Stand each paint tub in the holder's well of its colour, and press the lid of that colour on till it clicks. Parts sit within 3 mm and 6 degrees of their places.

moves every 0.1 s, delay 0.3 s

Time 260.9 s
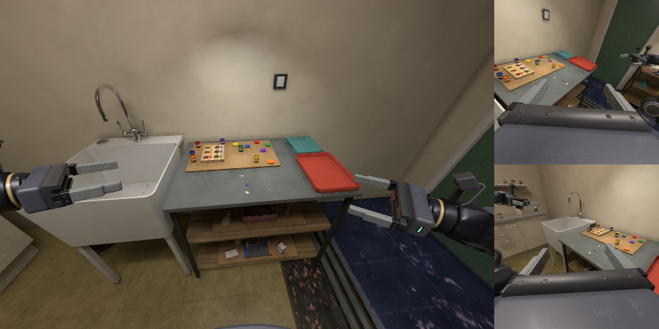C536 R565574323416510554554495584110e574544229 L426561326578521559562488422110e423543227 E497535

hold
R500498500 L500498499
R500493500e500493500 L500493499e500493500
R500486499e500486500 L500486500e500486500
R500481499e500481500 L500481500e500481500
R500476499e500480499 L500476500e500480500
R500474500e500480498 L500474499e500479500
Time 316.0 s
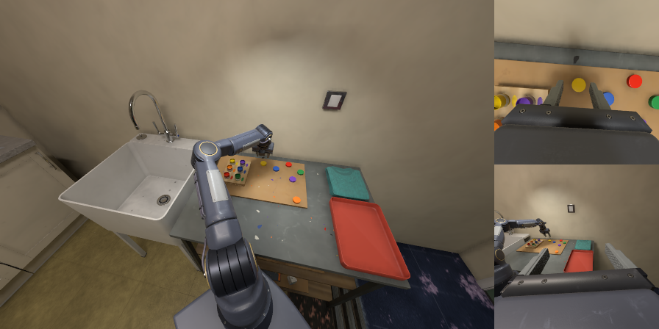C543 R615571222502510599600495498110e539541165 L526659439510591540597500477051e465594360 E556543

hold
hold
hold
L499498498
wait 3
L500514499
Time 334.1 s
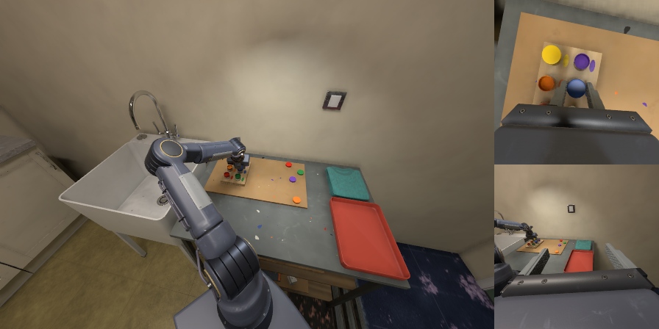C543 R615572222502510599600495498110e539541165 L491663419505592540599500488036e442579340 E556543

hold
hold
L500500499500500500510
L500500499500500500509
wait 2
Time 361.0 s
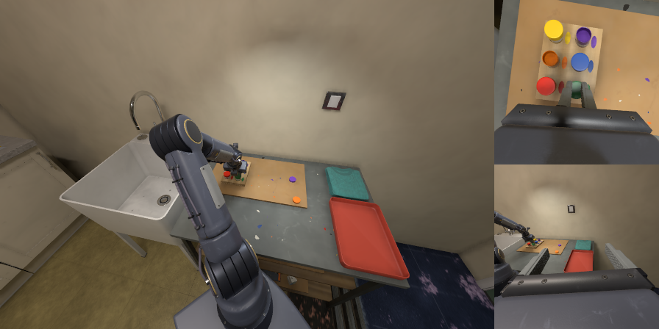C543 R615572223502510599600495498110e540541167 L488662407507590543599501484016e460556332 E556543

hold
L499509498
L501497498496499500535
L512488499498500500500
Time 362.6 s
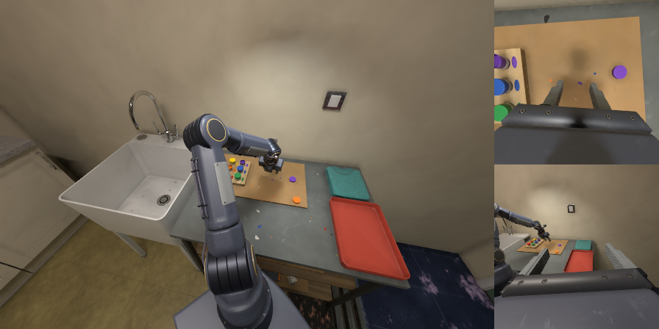C543 R615572223502510599600495498110e539541165 L539658406516591537591500459051e475563345 E556543

L543501500500506500500
L531500499500504500500
L520500499500502499500
L507499500
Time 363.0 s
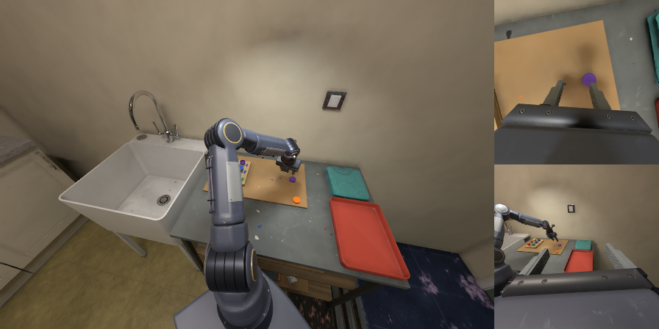C543 R615572222502510599600495498110e539541165 L559659405520592534586500450051e486570352 E556543

hold
L500499499
hold
L500502499
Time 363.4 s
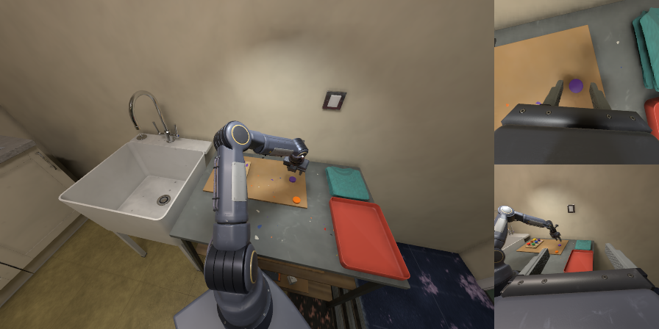C543 R615572222502510599600495498110e539541165 L565659405521592534586500448051e489572354 E556543

L499514499
L500527499
L500530499
L499525499
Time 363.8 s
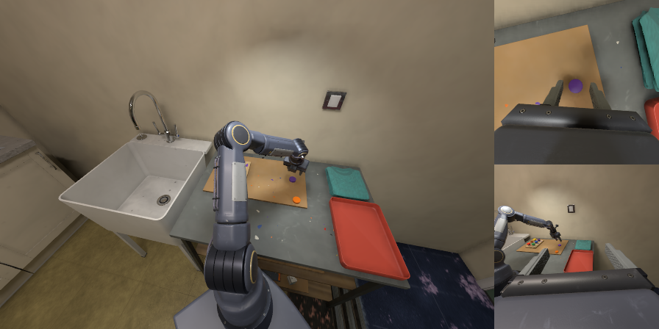C543 R615572223502510599600495498110e539541165 L565661405521592534586500448051e489573354 E556543

L499515499
L500506499500500500460
L499502499500500500460
L499501500500500500460
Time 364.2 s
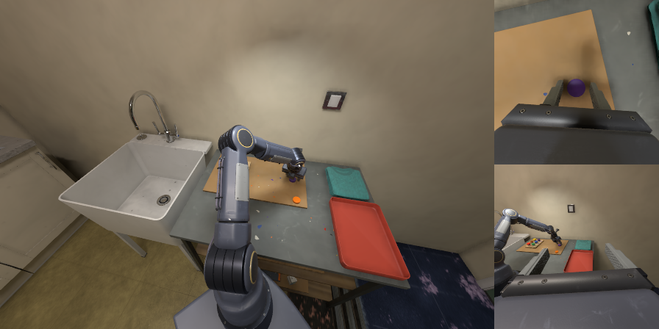C543 R615572222502510599600495498110e539541165 L565672405521592534586500448051e492578357 E556543

hold
L499500499500500500460
L499499499
hold
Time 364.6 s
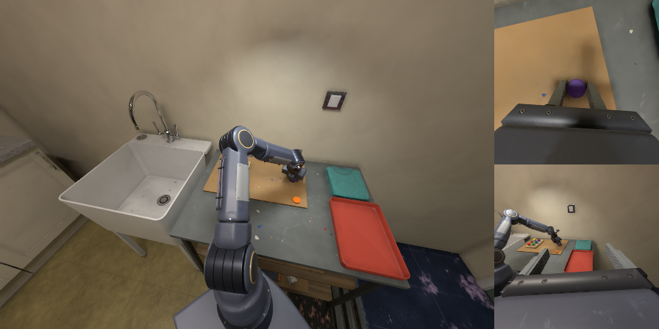C543 R615572222502510599600495498110e539541165 L565673405521592534586500448036e492578357 E556543

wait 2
L497487500
L492474501
L479469504501498500500
L465472507503496499500
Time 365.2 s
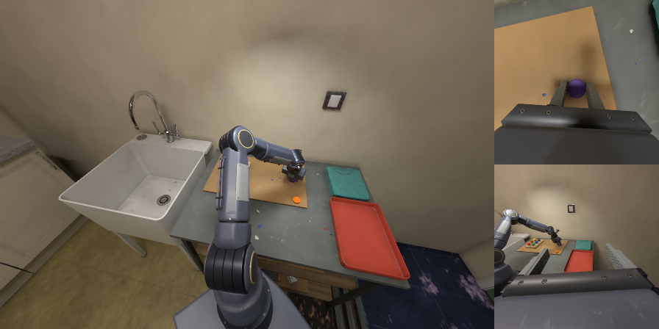C543 R615572222502510599600495498110e539541165 L564671405521592534586500448036e491577357 E556543

L454480510504494498500
L450490511504493498500
L448496512505492498500
L448497511506492498500
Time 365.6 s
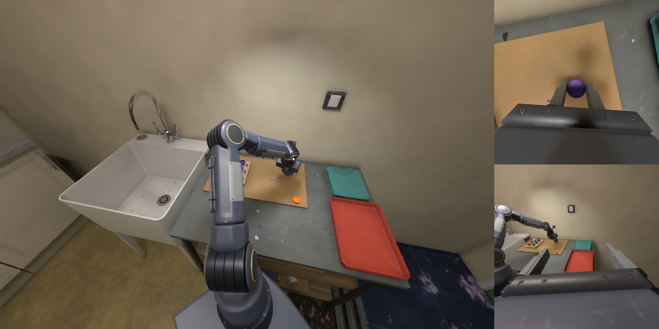C543 R615572222502510599600495498110e539541165 L551660409520590538588500453036e481568350 E556543

L447497511506491499500e480488484
L447497512505491499500e482490485
L448498512505492498500
L448497512506492498500
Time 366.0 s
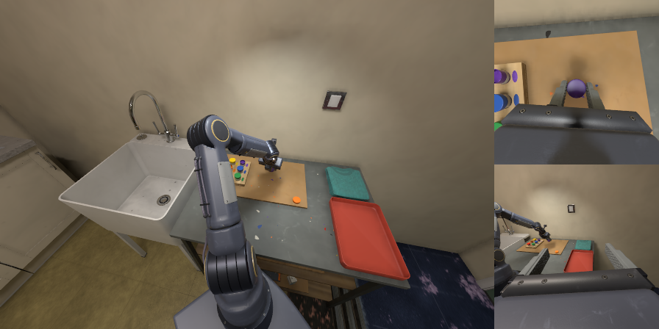C543 R615572223502510599600495498110e539541165 L528659414517586548593501464036e472562343 E556543

L448497511505492498500
L451497510504493499500
L460497508503495499500
L472498505502497499500
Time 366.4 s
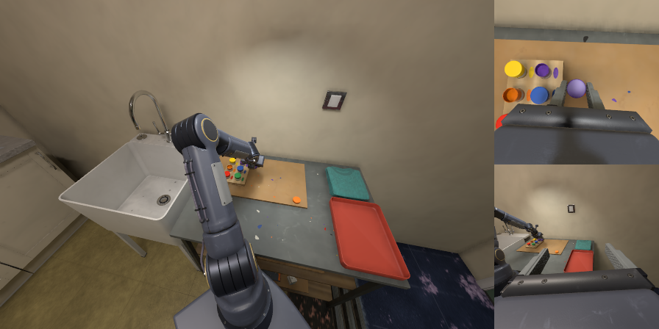C543 R615572223502510599600495498110e539541165 L506658419514582556597500476036e466558337 E556543

L484499503502498500500
L492499502
hold
hold
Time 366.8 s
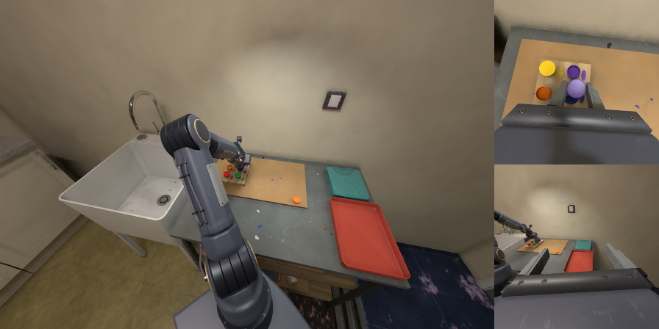C543 R615571223502510599600495498110e540541165 L493657422511579560598500481036e463557335 E556543

hold
L500499499
L500499501
L502501509
L504504516
L503507517
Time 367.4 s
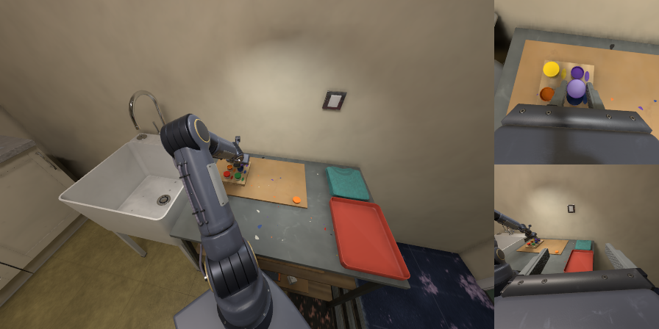C543 R615571223502510599600495498110e539541165 L492657423511579560598501482036e463557335 E556543

L502508515
L502506511
L502503507
L501501505
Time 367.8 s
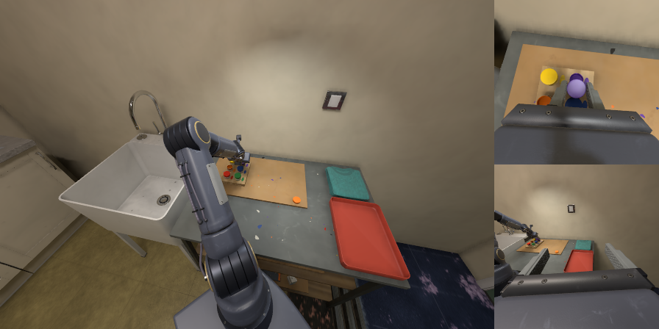C543 R615571222502510599600495498110e539541165 L494660429511579560598500482036e462563341 E556543

L500500504499500500500
L499501502494500501500
L499502501488500502500
L500502500485500502500
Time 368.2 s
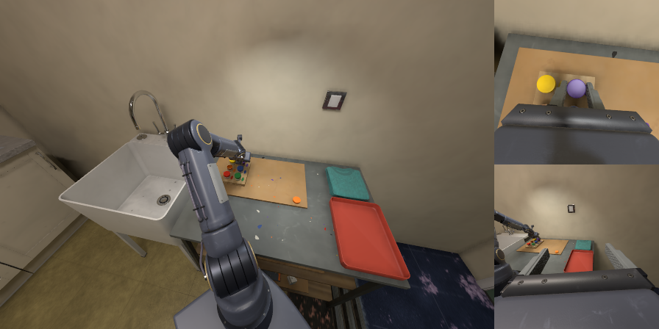C543 R615572222502510599600495498110e539541165 L494661433511579560598500482036e461566343 E556543

L500503499485500502500
L500504499490500502500
L501503498
L500502498
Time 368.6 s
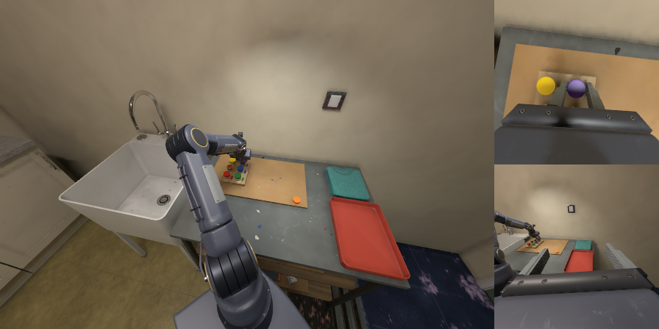C543 R615571222502510599600495498110e539541165 L494663433508589545598500482036e458573347 E556543

hold
hold
hold
L500500499500500500510
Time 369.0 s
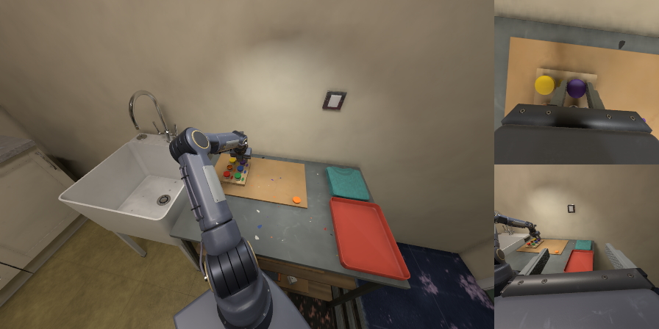C543 R615572223502510599600495498110e539541165 L494664433507592539598500482036e458574348 E556543

L500500499500500500509
hold
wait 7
L500494500
L500487502
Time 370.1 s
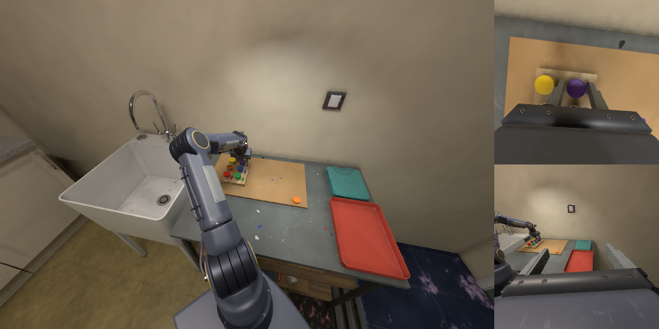C543 R615571222502510599600495498110e539541165 L494664433507592539598500482045e458574348 E556543

L500485503
L500491501
hold
hold
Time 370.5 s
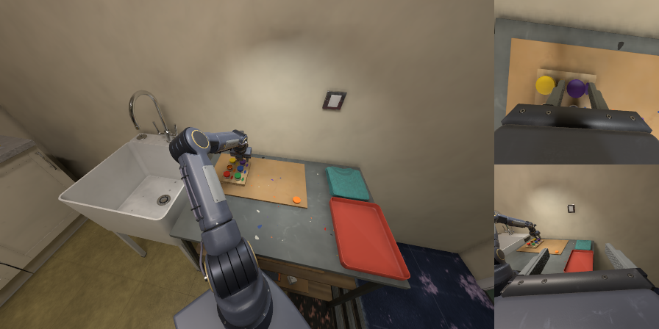C543 R615571222502510599600495498110e539541165 L495661434507592539598500482045e459573347 E556543

L500499499500500500471
hold
hold
hold
hold
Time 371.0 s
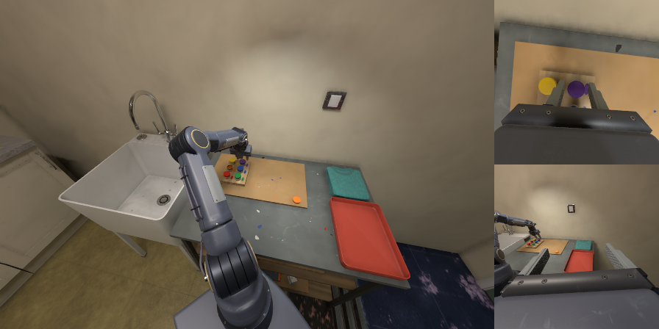C543 R615571222502510599600495498110e539541165 L495660434507592539598500482044e459573347 E556543

hold
hold
L500504499
L500508499
L500512499
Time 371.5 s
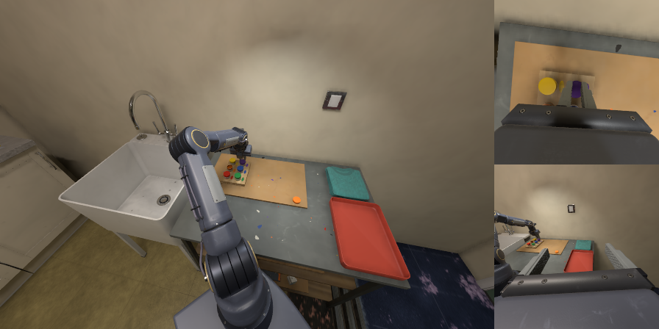C543 R615571222502510599600495498110e539541165 L495660434507592539598500482016e459573347 E556543

L499514499
L499518498
L499521498
L499521498
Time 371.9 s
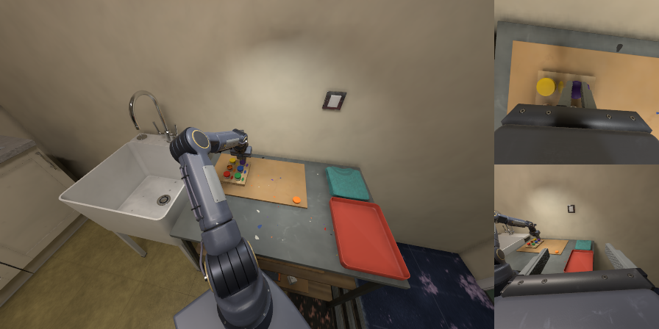C543 R615572223502510599600495498110e539541166 L495662435507591540598500482016e459574349 E556543

hold
hold
L499509498
L500497497497500500535
L509488490498501500500
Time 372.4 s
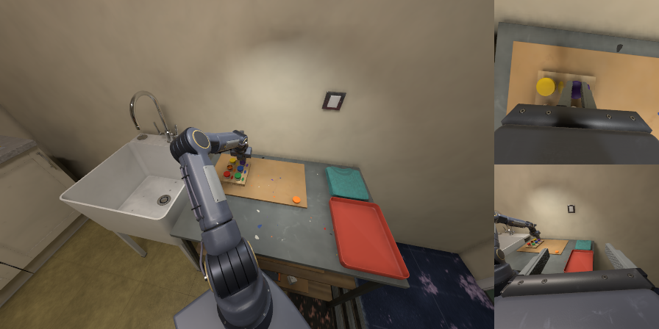C543 R615572223502510599600495498110e539541166 L495662435507591542598501481016e459574349 E556543

L521482480499503500500
L531486470499505500500
L537494465500507500500
L540498463500508500500
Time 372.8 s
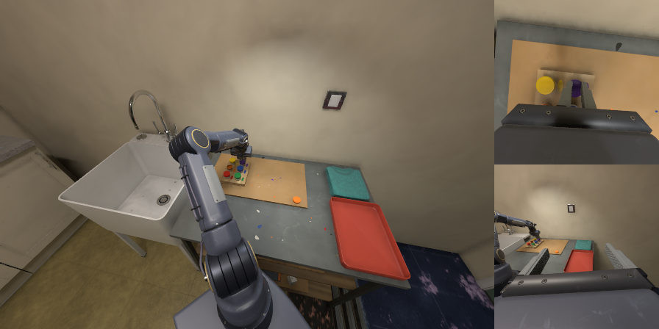C543 R615571222502510599600495498110e539541165 L498659431508592539598500480017e460570345 E556543

L541500462499509500500
L540501463499509500500
L540501462499510500500
L541501462499511500500e510495499
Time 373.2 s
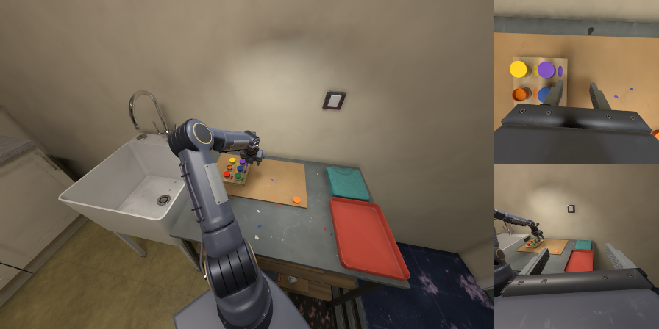C543 R615571223502510599600495498110e539541165 L514657416511592538595500470051e465563341 E556543

L540501463499510500500e510497502
L540501463500510500500e513498503
L542501462500510500500
L540501463499509500500
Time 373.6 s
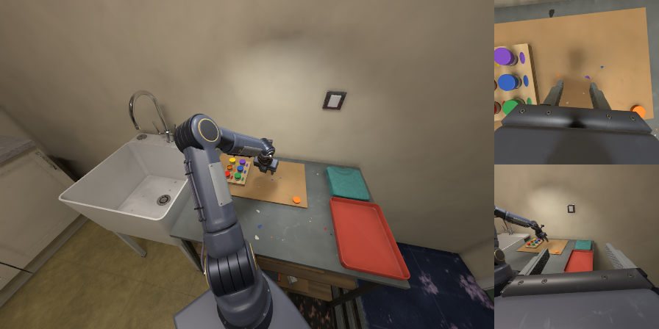C543 R615571223502510599600495498110e539541165 L531657400517592534590500456051e470560341 E556543

L540501462499509500500
L537501465499508500500
L533501468499507500500
L525501477500504499500
